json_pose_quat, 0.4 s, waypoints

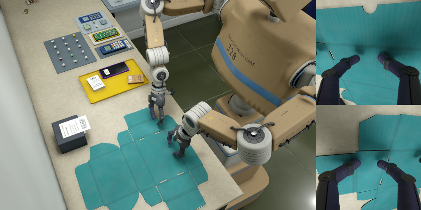R 407 -98 24, 18 26 -95, -5 97 25, 31, tips 0 -23 145, 0 24 146. L 409 62 26, 18 -24 -95, 4 97 -24, 33, tips 0 26 147, 0 -24 147. Base. Camera 747 568 1053, -29 -56 -78, -90 44 2
{"right": {"position": [0.407, -0.098, 0.024], "rotation": [0.090, -0.012, 0.987, 0.130], "gripper": 0.031, "thumb": [0.000, -0.023, 0.145], "index": [0.000, 0.024, 0.146]}, "left": {"position": [0.409, 0.062, 0.026], "rotation": [0.092, 0.010, 0.988, -0.121], "gripper": 0.033, "thumb": [0.000, 0.026, 0.147], "index": [0.000, -0.024, 0.147]}, "base": [0.000, 0.000, 0.000]}

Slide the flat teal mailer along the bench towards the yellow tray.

{"right": {"position": [0.401, -0.110, 0.017], "rotation": [0.085, -0.011, 0.988, 0.128], "gripper": 0.051, "thumb": [0.000, -0.042, 0.149], "index": [0.000, 0.025, 0.146]}, "left": {"position": [0.401, 0.051, 0.017], "rotation": [0.087, 0.009, 0.988, -0.130], "gripper": 0.038, "thumb": [0.000, 0.031, 0.148], "index": [0.000, -0.025, 0.147]}}
